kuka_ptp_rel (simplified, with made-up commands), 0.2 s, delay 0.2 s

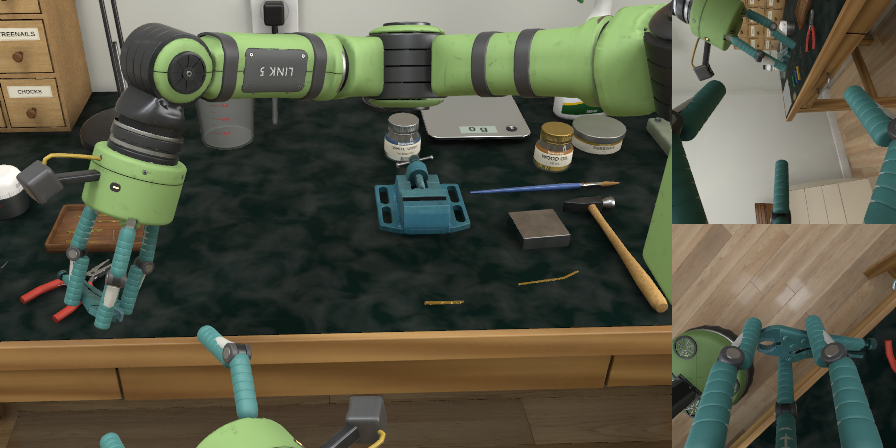R joints 69 40 -58 84 -103 77 -38, 610 -160 136, 32 36 -88, 93 -29 22, 44. L joints 43 48 -60 117 -120 17 -57, 511 1 168, 50 -84 -19, -54 -13 -83, 102. Torso joints 688. Camera 410 412 601, -3 -83 -56, -100 3 0

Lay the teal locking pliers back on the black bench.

R: PTP_REL {A1 -1.04, A2 6.14, A3 -0.24, A4 4.79, A5 1.70, A6 2.49, A7 -7.91}
R: GRIP(39.5)
L: PTP_REL {A1 0.22, A2 0.18, A3 -0.29, A4 -0.16, A5 0.50, A6 -0.34, A7 -0.32}
L: GRIP(102.0)
